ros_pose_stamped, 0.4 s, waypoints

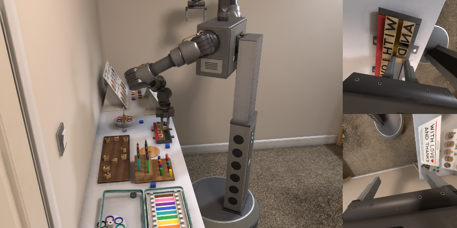R 343 -352 1389, 0 0 -100, 84 54 0, 110. L 326 170 823, 0 0 -100, -84 -54 0, 24. Base. Camera -449 1698 1706, 39 -82 -42, -90 -43 -1
right_pose: {position: {x: 0.3427, y: -0.3524, z: 1.3890}, orientation: {x: 0.482, y: 0.876, z: -0.002, w: 0.001}}
right_gripper: {position: 0.1100}
left_pose: {position: {x: 0.3264, y: 0.1703, z: 0.8227}, orientation: {x: -0.877, y: 0.481, z: 0.001, w: 0.001}}
left_gripper: {position: 0.0237}
base: {forward: 0.0000, left: 0.0000, turn_left: 0.000}

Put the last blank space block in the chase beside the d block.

right_pose: {position: {x: 0.3426, y: -0.3519, z: 1.3891}, orientation: {x: 0.482, y: 0.876, z: -0.002, w: 0.001}}
left_pose: {position: {x: 0.3307, y: 0.1648, z: 0.8172}, orientation: {x: -0.877, y: 0.480, z: 0.000, w: 0.001}}
left_gripper: {position: 0.0000}
base: {forward: 0.0001, left: 0.0001, turn_left: 0.000}
